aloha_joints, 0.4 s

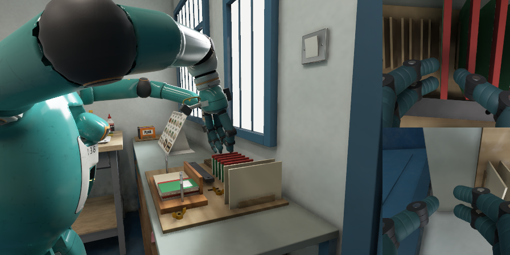R joints 84 71 -60 108 85 -88 -38, 496 -243 266, 27 0 -96, -6 100 -2, 15, tips 0 -17 145, 12 16 146, -12 15 146. L joints 95 44 -96 60 -82 60 -51, 650 206 131, 26 -3 -96, 5 -100 5, 15, tips 0 16 145, 12 -15 146, -12 -15 146. Torso joints 485. Base. Camera 285 -734 392, 24 96 -15, 97 -25 -4
[1.654, 0.768, -1.676, 1.053, -1.423, 1.040, -0.893, 0.12, 0.000, 0.016, 0.145, 0.012, -0.015, 0.146, -0.012, -0.015, 0.146, 1.475, 1.232, -1.056, 1.877, 1.490, -1.537, -0.656, 0.12, 0.000, -0.017, 0.145, 0.012, 0.016, 0.146, -0.012, 0.015, 0.146, 0.485, 0.000, 0.000, 0.000]

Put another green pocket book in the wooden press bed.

[1.634, 0.743, -1.719, 1.035, -1.418, 0.993, -0.889, 0.09, 0.000, 0.013, 0.145, 0.012, -0.012, 0.146, -0.012, -0.012, 0.147, 1.474, 1.231, -1.056, 1.877, 1.490, -1.537, -0.656, 0.12, 0.000, -0.017, 0.146, 0.012, 0.016, 0.146, -0.012, 0.016, 0.146, 0.485, 0.000, 0.000, 0.000]
